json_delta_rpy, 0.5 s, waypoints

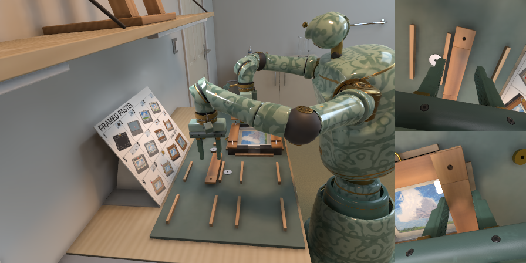R 468 -16 81, -1 0 -100, 0 -100 0, 35. L 571 357 93, -1 0 -100, 100 0 -1, 45. Base. Camera 414 1149 531, 22 -89 -40, -98 -19 -10

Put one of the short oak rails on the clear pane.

{"right": {"position": {"x": 0.1, "y": -0.2, "z": -14.7}, "rotation": {"roll": 0.0, "pitch": 0.2, "yaw": 0.0}, "grip": 0.24}, "left": {"position": {"x": 0.0, "y": 0.1, "z": -0.1}}, "base": {"forward": 0.0, "left": 0.2, "turn_left": 0.0}}
